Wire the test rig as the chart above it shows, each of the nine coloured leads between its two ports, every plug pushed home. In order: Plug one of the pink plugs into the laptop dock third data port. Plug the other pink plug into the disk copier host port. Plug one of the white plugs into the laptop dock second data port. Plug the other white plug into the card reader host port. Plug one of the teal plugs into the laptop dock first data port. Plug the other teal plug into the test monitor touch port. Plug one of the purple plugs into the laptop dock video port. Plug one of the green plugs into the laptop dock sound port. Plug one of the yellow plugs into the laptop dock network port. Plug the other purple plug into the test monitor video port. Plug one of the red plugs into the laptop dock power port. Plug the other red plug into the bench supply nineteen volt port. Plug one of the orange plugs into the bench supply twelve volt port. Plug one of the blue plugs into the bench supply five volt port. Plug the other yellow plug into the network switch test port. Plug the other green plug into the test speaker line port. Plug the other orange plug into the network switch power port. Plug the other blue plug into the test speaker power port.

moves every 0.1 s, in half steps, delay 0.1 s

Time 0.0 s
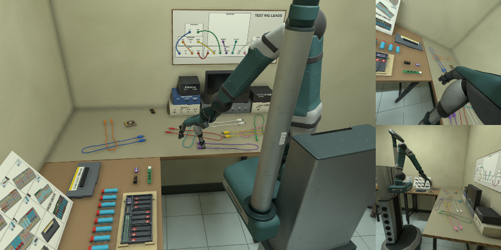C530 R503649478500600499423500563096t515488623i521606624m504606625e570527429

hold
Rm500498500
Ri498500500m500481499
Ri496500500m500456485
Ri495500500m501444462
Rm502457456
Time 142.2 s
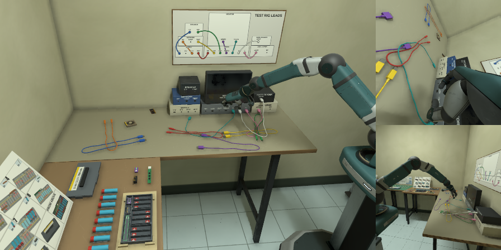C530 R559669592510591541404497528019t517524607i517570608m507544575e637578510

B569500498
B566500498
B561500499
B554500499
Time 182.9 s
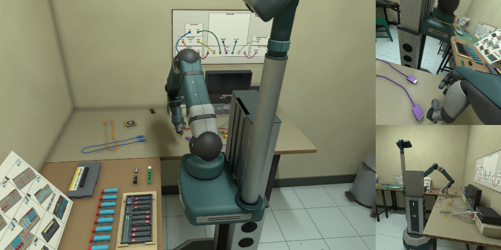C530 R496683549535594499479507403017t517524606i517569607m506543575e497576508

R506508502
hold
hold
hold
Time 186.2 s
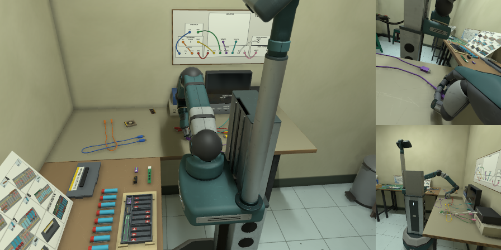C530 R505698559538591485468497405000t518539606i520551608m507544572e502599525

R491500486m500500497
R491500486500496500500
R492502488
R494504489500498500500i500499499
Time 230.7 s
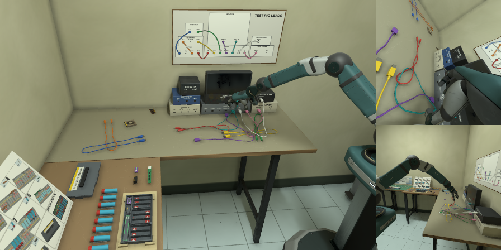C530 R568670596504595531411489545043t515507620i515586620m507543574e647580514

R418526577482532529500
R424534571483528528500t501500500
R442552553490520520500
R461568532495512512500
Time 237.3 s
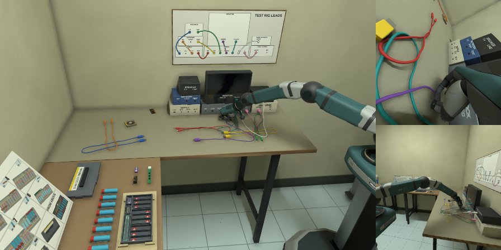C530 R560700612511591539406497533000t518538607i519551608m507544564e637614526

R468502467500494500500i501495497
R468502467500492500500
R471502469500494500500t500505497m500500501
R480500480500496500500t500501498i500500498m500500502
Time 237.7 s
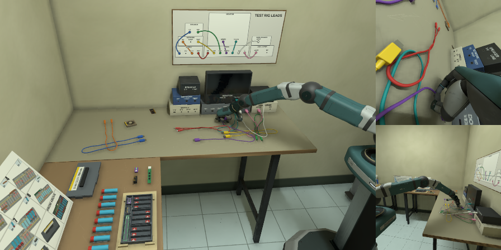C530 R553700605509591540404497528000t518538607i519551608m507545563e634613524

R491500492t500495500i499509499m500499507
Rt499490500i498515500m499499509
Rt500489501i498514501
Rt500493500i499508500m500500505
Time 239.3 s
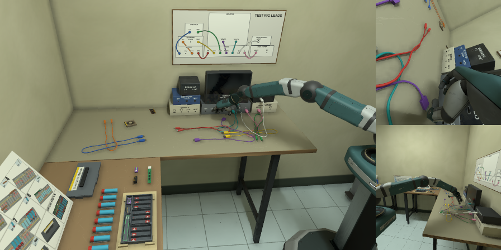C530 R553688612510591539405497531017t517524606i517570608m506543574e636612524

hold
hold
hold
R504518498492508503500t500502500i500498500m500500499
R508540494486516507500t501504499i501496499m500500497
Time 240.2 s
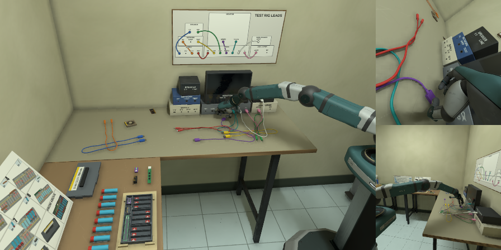C530 R556696613510596526411497545014t517526606i517568607m506543573e636620527

R500518500
R501506499500500500500
R500502500
hold
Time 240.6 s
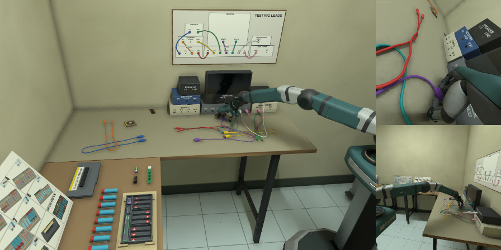C530 R557701612510597524412497548015t517525606i517568607m506543574e636623528

hold
R500500500
R500498500t501505501i501495501
R500496500t501505500
hold
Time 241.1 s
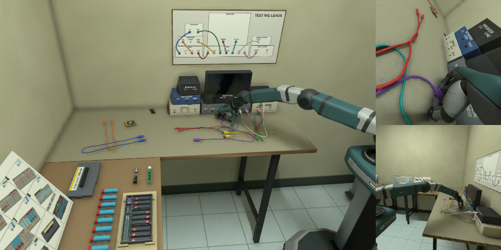C530 R556701612510597524412497548013t517527607i518566608m506543574e636623528

Ri500494500
Rt500501500i500494499
Rt500497500i500499499
Rt500500499i501498498m500500499
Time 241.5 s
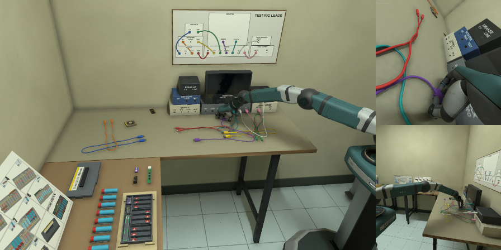C530 R557700612510597524412497548008t518529607i518561609m506543574e636623528

Rt500502498m500500497
Rt500504499i500497499
Ri500497499m500500497
Ri500496499m500500497
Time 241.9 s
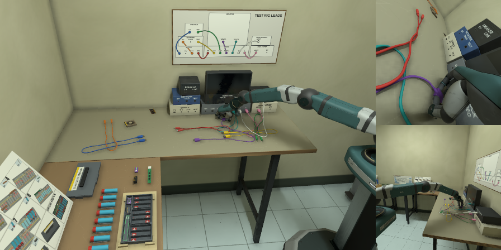C530 R557700612510597524412497548008t518530606i518562608m506543571e636623528

Rt500503499m500500497
Rm500500497
R500500500501498499500i501495498m500500497
R496500502510488495500
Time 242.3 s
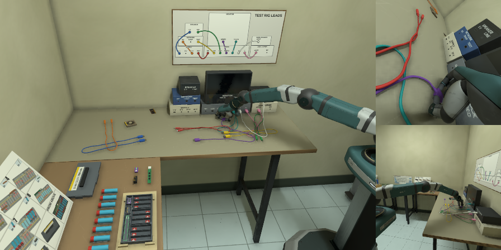C530 R557700612510597524412497548007t518531606i518562608m506543568e636623528

R493500502519478493500m500501497
R487500502531468490500
R486500501538462488500
R483502501545460489500
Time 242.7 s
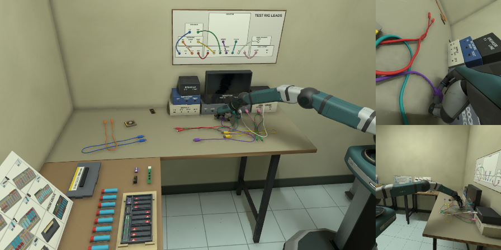C530 R555700613510591541405497531007t518531606i518562608m506544565e636621527

R483502501549462490500
R485502502552466493500
R487502502552472495500
R493502502547478499500
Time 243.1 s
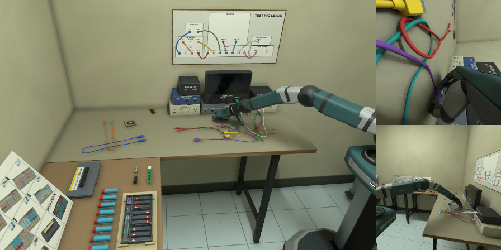C530 R551699615501571571400497504007t518531606i518562608m506544564e635618525

R497502500540484500500
R500502500523492501500
hold
hold
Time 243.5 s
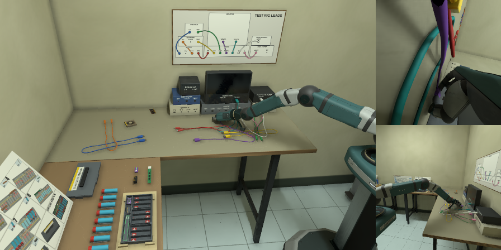C530 R550699615493553585400497494007t518531606i518562608m506544564e634618524

hold
hold
Rt500503498i501493497
R500496500t501509496i502489494m500500501
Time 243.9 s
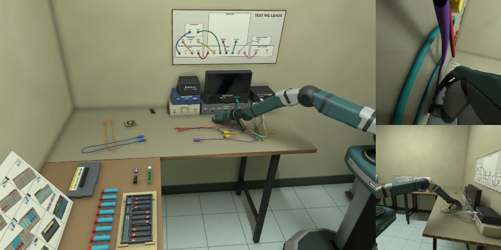C530 R550699616493553585400497494007t518531606i518562608m506544564e634618524

R500482500t501515492i503483490
R499464501t501516492m500500499
R500450500i503482489
R500444500t501517491
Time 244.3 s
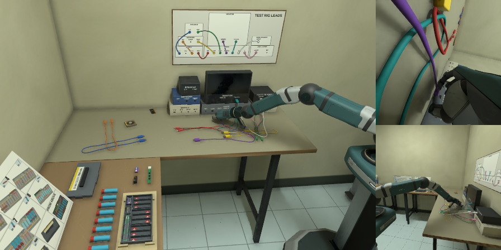C530 R550694616493553585400497494007t518531606i522561609m506545565e634615524

R500446500t502517491m500501499
R500454500i503482489
R500472500
hold
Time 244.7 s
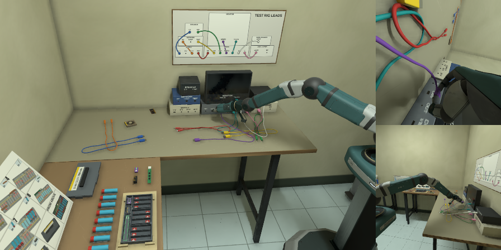C530 R550684616493553585400497494007t518531607i518561609m506545563e636608523

hold
hold
R517500507494504498500
R535502515488508495500
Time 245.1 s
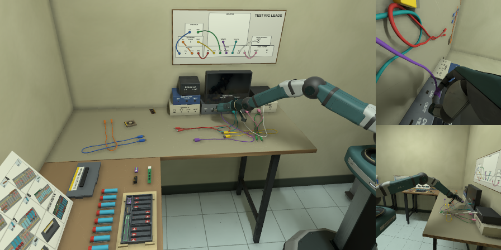C530 R550684616494553584400497494007t518531607i518561609m506545563e636607523

R548504521483510493500
R554506524481512491500
R550504522483512493500
R544504520484510494500
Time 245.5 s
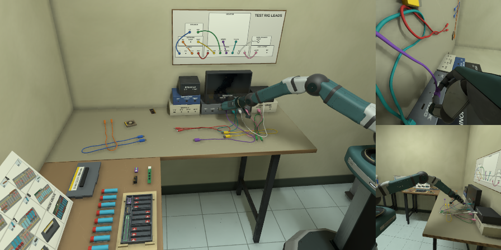C530 R560685620503563578400502502007t518531607i518561609m506545563e639604524

R526502513490506496500
hold
hold
hold
R498510506
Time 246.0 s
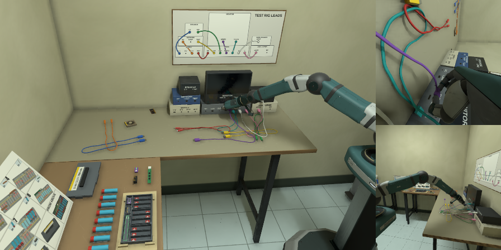C530 R565686621507567574400504505007t518531607i518561609m506545563e641603526

R492522512
R488530513
R488528513
R489526512500502503500
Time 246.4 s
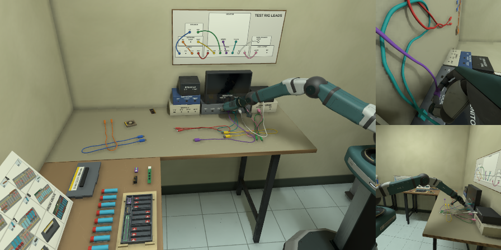C530 R563690624507567574400505505007t518531607i518561609m506545563e640608527

R491524510
R493516507
hold
hold
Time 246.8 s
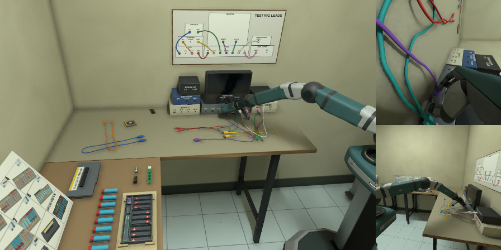C530 R562694626507568573400503506007t518531607i518561609m506545563e639615529

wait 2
R499500501
R498502506
R498502506
R499500507
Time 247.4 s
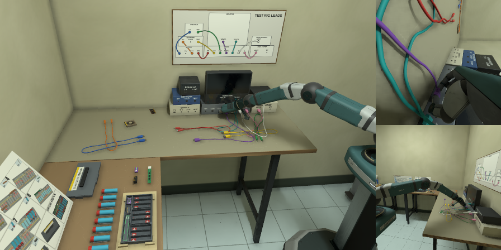C530 R562694626507567574400503506007t518531607i518561609m506545563e639616529

R499498507
R499500507
R498500506
R499500507
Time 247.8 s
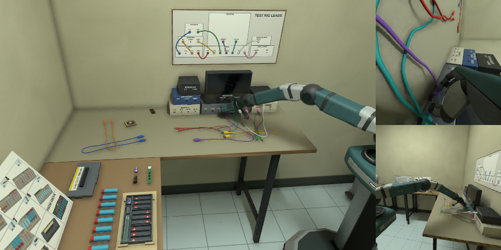C530 R561694628507567574400504506007t518531607i518561609m506545563e639618529

hold
hold
hold
R503500503500500500500t500514492i502485492m500500499
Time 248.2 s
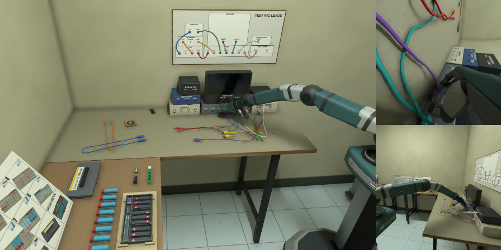C530 R561694628507567574400504506007t519531607i518561609m506545563e639619529

R506500502t500511494i502488494
R510500504500502500500t500509495i502489495
R513500503t500508496i502490496
R513500503t500507496i502491496
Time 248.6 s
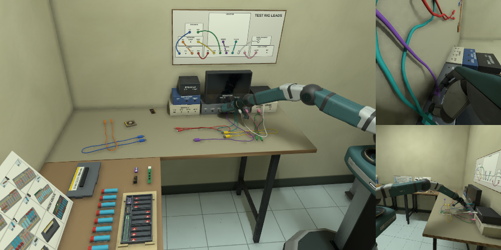C530 R562694628507567574400504507007t518531606i518562609m506545562e639618529

R514500505t500506497i502491496
R513500503t500505497i501491496
hold
Rt501504498
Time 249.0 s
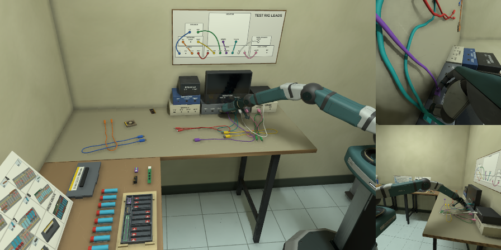C530 R563694628508567574400504507008t517532606i518564610m506545562e640617529

Rt501503498
Ri502490496
hold
hold
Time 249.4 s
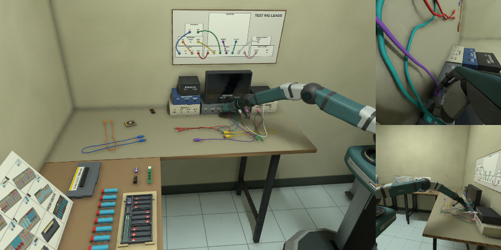C530 R563694628508567574400504507008t517531606i518564610m506545562e640617529

R504500504t500504498
R502500504t501505498i501489495
R502500507t501506498
R503500508
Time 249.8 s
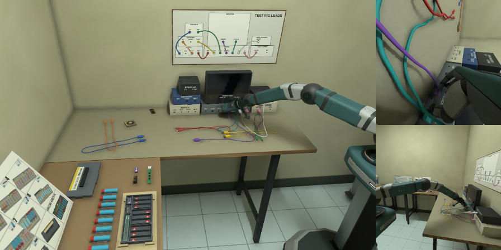C530 R563694628508567574400504507008t517531606i518563609m506545562e640617530

R505500510
R506500511
R505500510
hold
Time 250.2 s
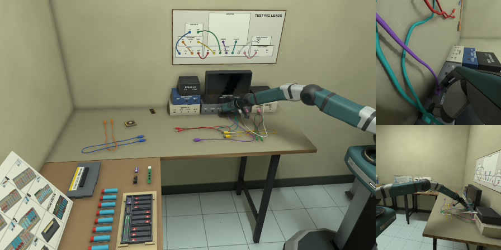C530 R562694629508567574400504507007t518532606i517563609m506545562e639619530

hold
hold
hold
hold
